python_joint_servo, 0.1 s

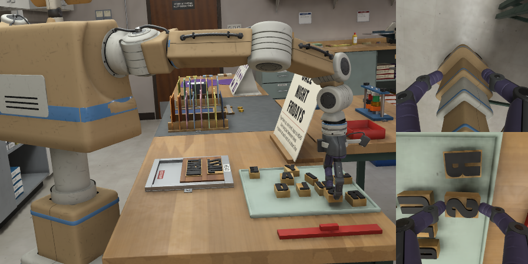R joints 109 82 -131 67 -69 11 -133, 260 -667 45, 0 -1 -100, -88 -48 0, 45, tips 0 -31 146, 0 31 146. L joints 116 46 -122 132 -69 4 -53, 299 298 117, 0 1 -100, 71 -70 0, 56, tips 0 37 146, 0 -36 147. Torso joints 501. Base. Camera -758 -905 467, 82 51 -25, 52 -86 -6
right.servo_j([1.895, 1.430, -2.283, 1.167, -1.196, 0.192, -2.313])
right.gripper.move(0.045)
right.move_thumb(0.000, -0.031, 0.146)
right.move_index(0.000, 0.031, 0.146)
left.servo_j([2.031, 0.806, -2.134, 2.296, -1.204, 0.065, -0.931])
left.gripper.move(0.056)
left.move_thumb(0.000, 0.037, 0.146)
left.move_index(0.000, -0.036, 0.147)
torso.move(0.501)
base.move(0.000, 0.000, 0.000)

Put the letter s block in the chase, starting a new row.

right.servo_j([1.964, 1.461, -2.229, 1.267, -1.300, 0.118, -2.210])
right.gripper.move(0.031)
right.move_thumb(0.000, -0.019, 0.143)
right.move_index(0.000, 0.015, 0.142)
left.servo_j([2.031, 0.807, -2.135, 2.296, -1.204, 0.064, -0.932])
left.move_thumb(0.000, 0.036, 0.146)
